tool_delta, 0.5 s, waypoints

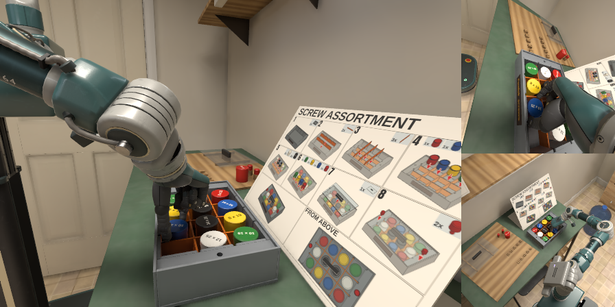R -93 223 355, -2 100 0, 23 1 97, 30, tips 15 16 125, 15 77 125, 7 45 63, -10 42 56, -22 41 51. Base. Camera 1162, 1 25 97, 100 -3 0

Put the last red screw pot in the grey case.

R498513470500500500501t500501500i500500500m500499509r500499505l500499504 B500500500
